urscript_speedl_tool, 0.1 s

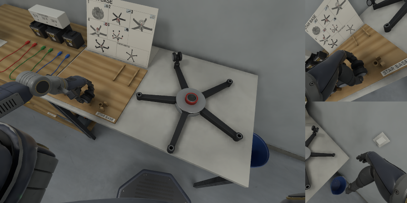R 488 257 289, 0 100 0, 16 0 99, 96, tips 15 -12 123, 21 106 124, 4 106 125, -13 107 122, -28 104 102. L -305 570 387, 0 100 0, -40 0 -92, 46, tips 15 -16 125, 23 -76 126, 6 -76 126, -10 -41 66, -22 -39 59. Base. Head 9 58. Camera 640, 0 85 53, 100 0 0

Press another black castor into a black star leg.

speedl(in_tool([0.000, 0.000, 0.000, 0.00, 0.00, 0.00]), a=5) # right
rq_move(0) # right
set_thumb([0.000, 0.000, 0.000]) # right
set_index([0.000, 0.000, 0.000]) # right
set_middle([0.000, 0.000, 0.000]) # right
set_ring([0.000, 0.000, 0.000]) # right
set_little([0.000, 0.000, 0.000]) # right
speedl(in_tool([0.000, 0.000, 0.000, 0.00, 0.00, 0.00]), a=5) # left
rq_move(180) # left
set_thumb([0.000, 0.000, 0.000]) # left
set_index([0.001, -0.019, -0.004]) # left
set_middle([0.000, -0.017, -0.008]) # left
set_ring([0.000, 0.000, 0.000]) # left
set_little([0.000, 0.000, 0.000]) # left
set_base([0.000, 0.000, 0.00])
set_head([0.00, 0.00])
